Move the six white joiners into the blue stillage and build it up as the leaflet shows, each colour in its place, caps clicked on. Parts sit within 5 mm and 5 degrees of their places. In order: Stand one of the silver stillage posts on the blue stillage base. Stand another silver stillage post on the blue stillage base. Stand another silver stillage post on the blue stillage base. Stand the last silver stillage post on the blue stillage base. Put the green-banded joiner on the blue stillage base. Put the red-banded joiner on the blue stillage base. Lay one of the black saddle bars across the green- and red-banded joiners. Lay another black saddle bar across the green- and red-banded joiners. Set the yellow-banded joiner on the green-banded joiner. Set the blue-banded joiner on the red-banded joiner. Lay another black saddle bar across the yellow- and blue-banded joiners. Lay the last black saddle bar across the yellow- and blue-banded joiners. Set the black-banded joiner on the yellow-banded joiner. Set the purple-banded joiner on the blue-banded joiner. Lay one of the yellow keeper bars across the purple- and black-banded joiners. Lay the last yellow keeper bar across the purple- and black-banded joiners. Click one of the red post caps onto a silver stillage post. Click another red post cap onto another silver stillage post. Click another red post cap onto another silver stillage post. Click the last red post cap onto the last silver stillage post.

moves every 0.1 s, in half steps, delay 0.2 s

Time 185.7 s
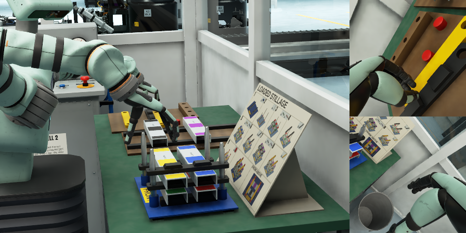C515 R483587551499600500599501516081t513490603i518589604m503590605e389531534 L469644846497599517401500486006t513470604i518451605m504451606e402587782

L498518498
L498514498
L496508498
L492506497i500499501
L484506499e484490503
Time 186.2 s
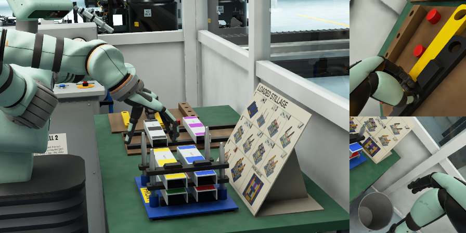C515 R483587551499600500599501516081t513490603i518589604m503590605e389531534 L469650846498599517401501485006t513471604i517452605m504451605e403590782

L476506498
L470506496
L470506496
L478502498500500502500i501500500
L490496499
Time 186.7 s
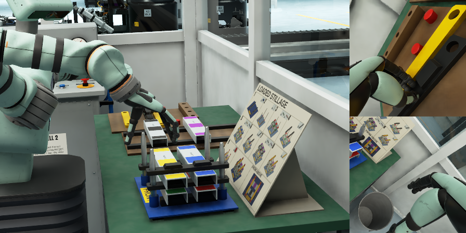C515 R483588551499600501599501516081t513490603i518589604m503590605e389531534 L465649845499598517401501485007t512470604i517451605m504451605e396586783

L496484500
L498472498
L498474498
hold
hold
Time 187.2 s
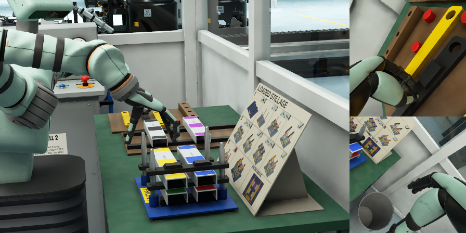C515 R483587551499600500599501516081t513490603i518589604m503590605e389531534 L463647845498598517401500485007t512470604i518451605m504451605e394584784

hold
L500486500490498499500t500502500i499498500m500498500
L500474502482498499500t500508500i499493500m500492500
L498480500488498497500t500513500i500487500m500487500
Lt500513500i500488500m500488500
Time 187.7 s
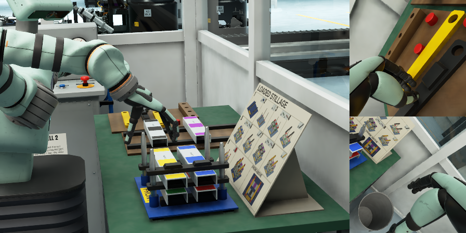C515 R483587551499600500599501516081t513490603i518589604m503590605e389531534 L463645845498599514401500484007t512471604i518450605m504451605e395583784

L498496500500500500500
L498496500
hold
L498500498
L498518498
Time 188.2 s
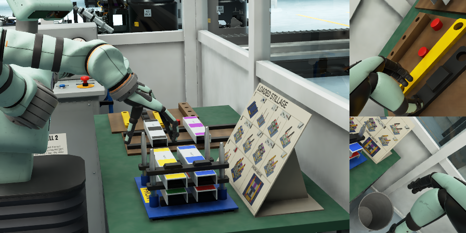C515 R483587551499600500599501516081t513490603i518589604m503590605e389531534 L463643845499600509401500484036t512485604i518437605m504437605e397584784

L500538498
L500540500
L500534498
L500518498
L498502498
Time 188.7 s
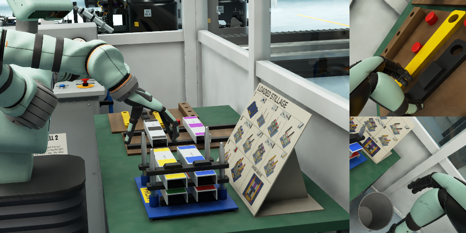C515 R483587551499600500599501516081t513490603i518589604m503590605e389531534 L463650845499600509401500484036t512486604i518437605m504436605e399589783

Lm500499500
hold
Lt500497500i500503500m500503500
Lt500495500i500505500m500505500
L500498500i500505500m500505500
Lt500496500i500506500m500505500
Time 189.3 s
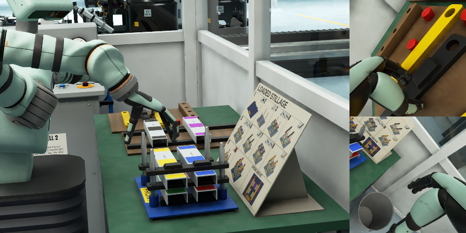C515 R483587551499600500599501516081t513490603i518589604m503590605e389531534 L463652845499600509401500484034t512484604i518438605m504438605e400591782

Lt500501500i500506500m500505500
Li500506500m500500499
Lt501494499i500504499m500502499
Lt501485497i500506498m500503499
L496494500t502480495i500510496m500506498
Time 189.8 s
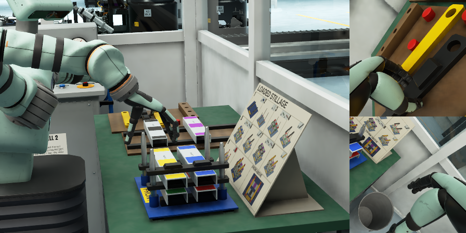C515 R483587551499600500599501516081t513490603i518589604m503590605e389531534 L464652845499600509401500484028t512484604i518443606m504442605e401591782

L496472498
L498446494i499512497m500507498
L504436470500506500500
L508438442500514500500
L510450419500520500500e454430505
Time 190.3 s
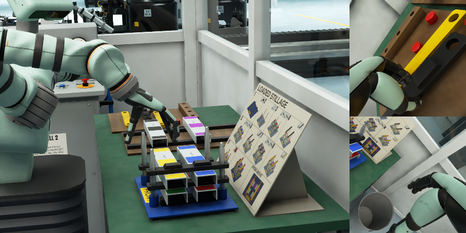C515 R483587551499600500599501516081t513490603i518589604m503590605e389531534 L463647845499600509401500484025t513480604i518443605m504443605e398587783

L513460403498524500500e462430497
L516464397498524500500e470436494
L516466397498524500500e482442493
L516466397498526500500
L516464397498526500500
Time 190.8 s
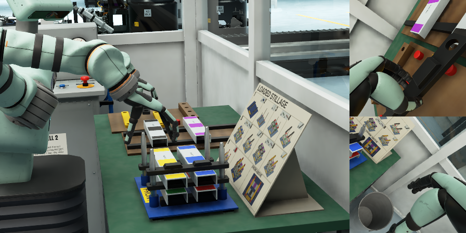C515 R483587551499600500599501516081t513490603i518589604m503590605e389531534 L467635823500600510400500501024t513481604i517443606m503443605e386568784

L516464397498524500500
L515464399498524500500
L515464399496524500500
L515464399496524498500
L515464399498526500500
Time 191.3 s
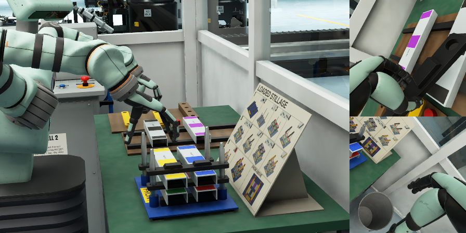C515 R483587551499600500599501516081t513490603i518589604m503590605e389531534 L472626793502600510404499526024t513481604i517443606m503443605e384553780

L516464397498526500500
L515464399498524498500t500483496
L515464399498524498500
L517464399500524500500
L517464399500524500500
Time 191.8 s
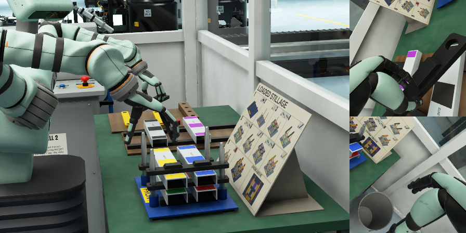C515 R483587551499600500599501516081t513490603i518589604m503590605e389531534 L477617765504600508412500548025t512481604i517443606m503443605e386556781

L515464399498524500500e551558510
L515466401498524500500e560546504
L515468399498524500500
L515468399498526500500
L515470399498526498500
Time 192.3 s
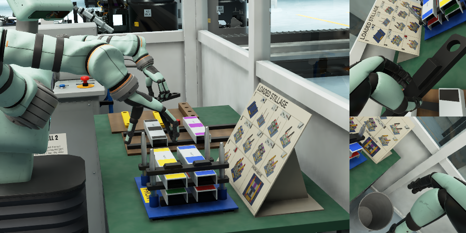C515 R483587551499600500599501516081t513490603i518589604m503590605e389531534 L481609740505600507424499565025t512481604i517444606m503443605e396569783

L515474399498524498500
L513478399498524500500
L514482397500524500500
L514486397500524500500
L516490397498524500500
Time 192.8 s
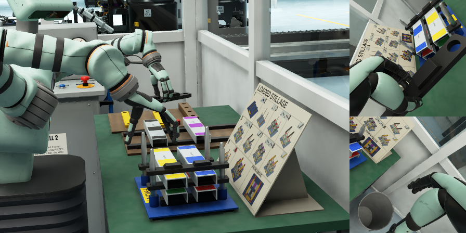C515 R483587551499600500599501516081t513490603i518589604m503590605e389531534 L486603711507600505441500581025t512481604i517444606m503443605e420577778

L516492397498524498500
L514494397498522498500
L514496397498522500500
L515498399498524500500
L515500405498522498500e556516422
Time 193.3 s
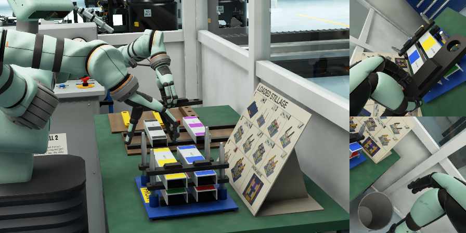C515 R483588551499600500599501516081t513490603i518589604m503590605e389531534 L491601682508600504461499592025t512481604i517444606m503443605e444579762

L512506417498520498500
L508522442496514500500
L504534468496508500500
L501524490498502498500
Lt502482495
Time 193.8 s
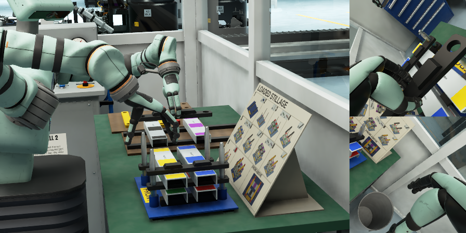C515 R483588550499600501599501516081t513490603i518589604m503590605e389531534 L495605657508600502481499598025t512481604i517444606m503443605e458584741

hold
hold
hold
hold
L496498504
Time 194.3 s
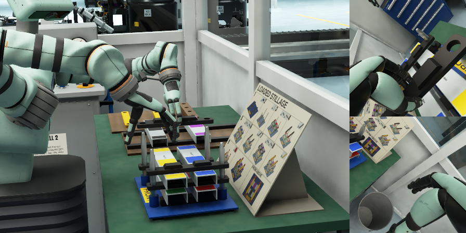C515 R483588551499600501599501516081t513490603i518589604m503590605e389531534 L495607656509600502481500598025t512481604i517444606m503443605e458585741

L496498506
hold
hold
hold
L498506500498500498500
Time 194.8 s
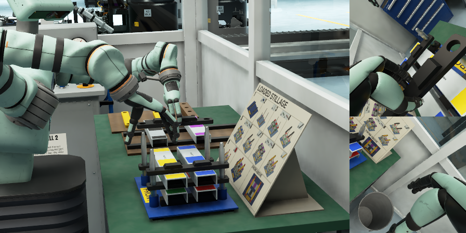C515 R483588551499600501599501516081t513490603i518589604m503590605e389531534 L495607657509600502481500598025t512481604i517444606m503443605e458585741

L496516500498498498500
L496520502
L498522504
L498530502500500498500
L498540500
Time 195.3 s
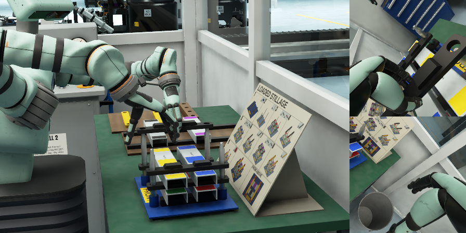C515 R483588551499600501599501516081t513490603i518589604m503590605e389531534 L495612657509600501480501598025t512481604i517444606m503443605e457589742

L498548502
L496552502
L496544502
L498530502
L498514502
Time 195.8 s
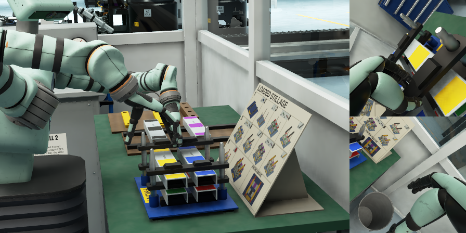C515 R483588551499600501599501516081t513490603i518589604m503590605e389531534 L495626656510599501480501598025t512481604i517444606m503443605e455598742

hold
hold
Lt502487497i500508498m500505498
Lt501495499i500503499m500502499
Lt500501500i500499500m500499500
Lt500501500i500499500m500499500
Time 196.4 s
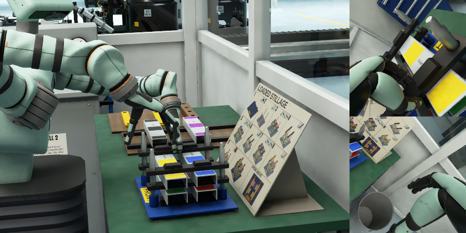C515 R483588551499600501599501516081t513490603i518589604m503590605e389531534 L495628656510599501480501598026t512482604i517443606m503442605e454599742

Lt500502500i500498500m500498500
L498492502t500502500i500498500m500497500
L495468510500498500500t500505500i500493500m500494500
L494444524500492500500t500510500i500488500m500489500
L488446551500480502500t501514500i500485500m500486500e485470543
L484460579498468502500i500488500m500488500
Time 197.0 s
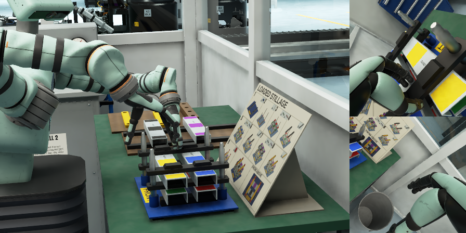C515 R483588551499600501599501516081t513490603i518589604m503590605e389531534 L495622659510599501477501597040t512488604i517435606m503435605e454595744

L481468593498464502500
L481474595500464504500
L483482595500464504500
L483490593500464504500
L481500593500462502500
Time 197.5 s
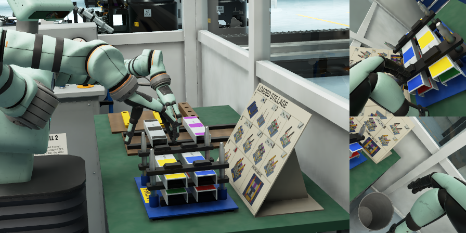C515 R483587551499600501599501516081t513490603i518589604m503590605e389531534 L491614680508600503450501587062t513498604i518423606m503423605e444589760

L481506595498462502500
L483514595498464502500e423492544
L483520593498464502500
L481524593498464502500
L483526593500464502500
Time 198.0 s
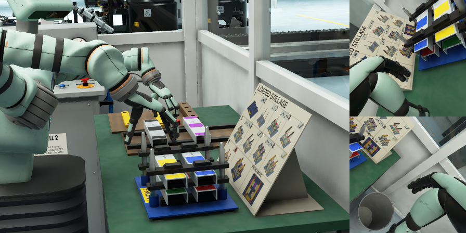C515 R483587551499600501599501516081t513490603i518589604m503590605e389531534 L486616706505600503423502564062t513499604i518423606m503423605e424584776

L483526591500464502500
L481526591498462502500
L481528591498462502500
L483528593500464502500
L483528593500464502500
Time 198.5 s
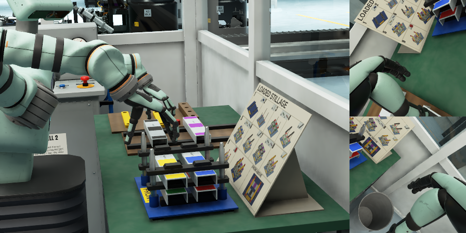C515 R483587551499600501599501516081t513490603i518589604m503590605e389531534 L481625734502600502404502529063t513499604i518423606m503423605e398575784

L483526591498464502500
L483526589498464502500
L484524585500466500500
L485520573500470500500
L488516557500476502500
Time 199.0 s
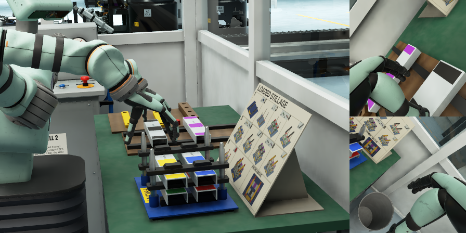C515 R483587551499600501599501516081t513490603i518589604m503590605e389531534 L477633759501600500400501495063t513499604i518423606m503423605e388565783

L494508534500486500500
hold
L498496500502500500500
hold
hold
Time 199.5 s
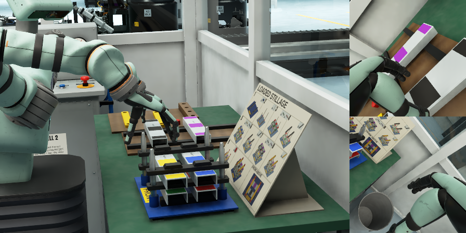C515 R483587551499600500599501516081t513490603i518589604m503590605e389531534 L476636768500600500401500484063t513499604i518423606m503423605e387564783

L498498498
hold
L498510498
L498530498
L498542500
L498542500
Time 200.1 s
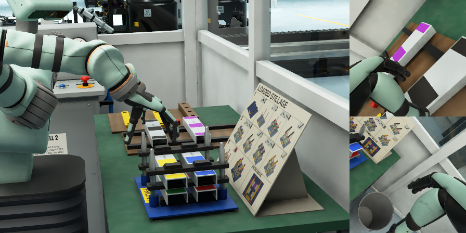C515 R483587551499600500599501516081t513490603i518589604m503590605e389531534 L476638767500600500401500484063t513499604i518423606m503423605e387565783

L498528498
L498510498
hold
hold
hold
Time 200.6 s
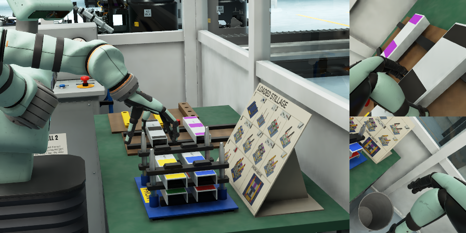C515 R483587551499600500599501516081t513490603i518589604m503590605e389531534 L476646767500600500401500484063t513499604i518423606m503423605e388572784

hold
hold
L500496498
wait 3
Lt500494500i500503500m500505500
hold
Lm500505500
Lt500495500i500503500m501500500
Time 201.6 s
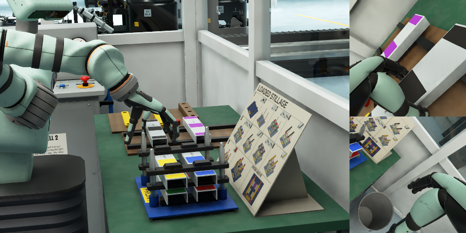C515 R483587551499600500599501516081t513490603i518589604m503590605e389531534 L476646767500600500401500484061t513498604i517424606m503424605e388573784

Lt500495500
L496498500t499500500
Lt500496500i500500499m500502500
Lt500490500i500505500m499505500
Lt501482498i500509500m499507499
Lt501482498i500511500m500507499
L498484500t501482498i500511500m500508499
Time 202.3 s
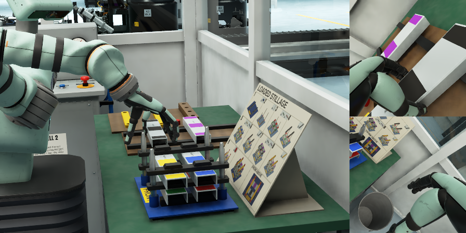C515 R483587551499600500599501516081t513490603i518589604m503590605e389531534 L476646767500600500401500484052t513492605i518427605m503427606e388573784

L500460500m500509499
L500440496
L499430486t501482497i500511499
L501436462
L505448430
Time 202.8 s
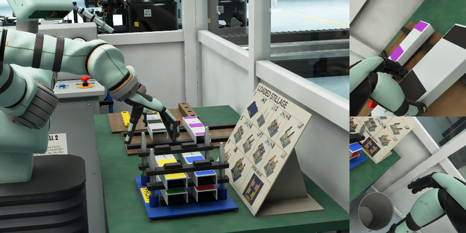C515 R483587551499600500599501516081t513490603i518589604m503590605e389531534 L476637767500600500401500484051t513491605i518428606m503428605e387567784

L507458410
L509460404
L509462404498498500500
L509462404
L507462404
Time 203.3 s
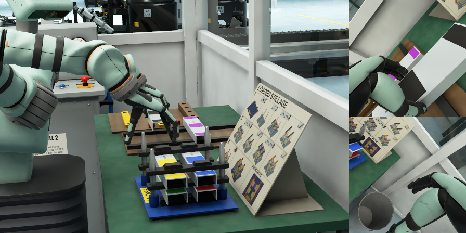C515 R483587551499600500599501516081t513490603i518589604m503590605e389531534 L478625745500600500401500484050t513491604i518428605m503428605e393569784

L507462404
L507462402500500500500
L507462404
L509460404
L509460404
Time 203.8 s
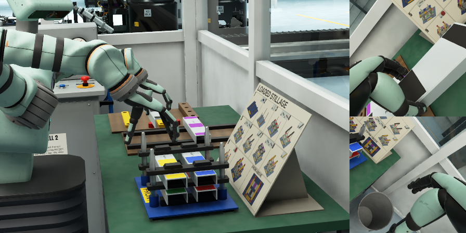C515 R483587551499600500599501516081t513490603i518589604m503590605e389531534 L481615719500600500401500483050t513491604i518428605m503428605e416580779

L507462404
L507464404
L507466404
L507470402e572464415
L507476402498498500500e565470408
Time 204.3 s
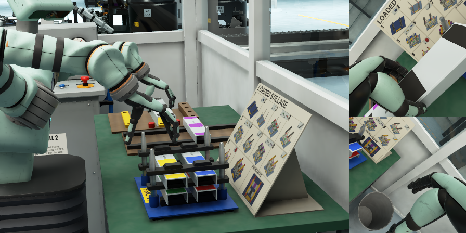C515 R483588551499600500599501516081t513490603i518589604m503590605e389531534 L484606689500600500401500483050t513491604i518428605m503428605e448571758

L507484402e555474406
L507492400e547482405
L507500400e539492405
L507510402e531502404
L507516404e525512406
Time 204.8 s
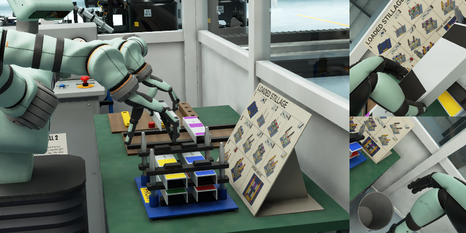C515 R483588551499600500599501516081t513490603i518589604m503590605e389531534 L487603661499600501402499482050t513491604i518428605m503428605e463564731

L507520410e517518407
L506524418e510524417
L505530436e505532434
L501542462e503542462
L499534484e501534484
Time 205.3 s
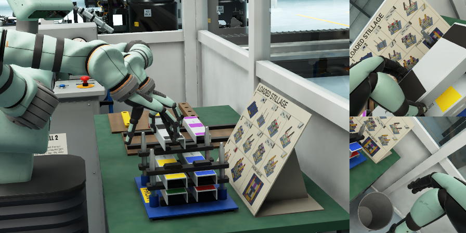C515 R483588551499600501599501516081t513490603i518589604m503590605e389531534 L489609638499600501402500482050t513491604i518428605m503428605e466566711

Le500518496
L498500504
hold
hold
hold
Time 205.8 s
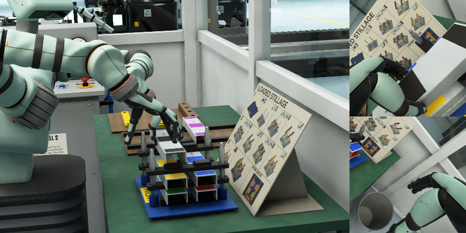C515 R483588551499600500599501516081t513490603i518589604m503590605e389531534 L489616635500600500402500482050t513491604i518428605m503428605e467572706

hold
L498496504500498500500
hold
hold
hold
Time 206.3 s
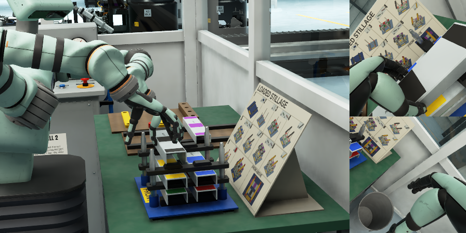C515 R483588551499600501599501516081t513490603i518589604m503590605e389531534 L489616635500600500402500481050t513491604i518428605m503428605e467572706

L498510502502502500500
L498524502504502502500
L498526502
L498520502
L498510502500500500500
hold
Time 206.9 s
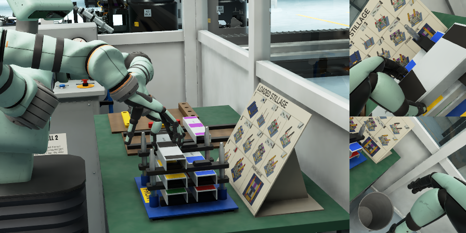C515 R483588551499600501599501516081t513490603i518589604m503590605e389531534 L490621635498600502402499482050t513491604i518428605m503428605e467576705

hold
Lt500486499i499508500m501506499
Lt500495500i500503500m500502500
L498494502t500501500i500499500m500499500
Lt500501500i500499500
Lt500501500i500498500m500498500
L496492502t500502500i500497500m500497500
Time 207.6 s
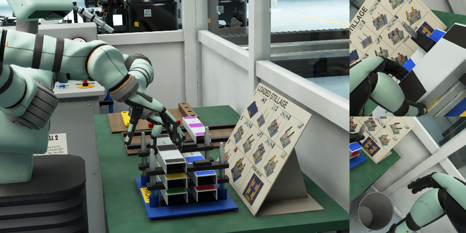C515 R483588551499600501599501516081t513490603i518589604m503590605e389531534 L490622635498600502402499482053t513493604i518427605m503427606e467576705

L496466502t500506500i500495500m500495500
L498438506t500505500m500497500e500462500
L504430530i500499500e500462528
L508440561t500501500e498468556
L512464587e494490580
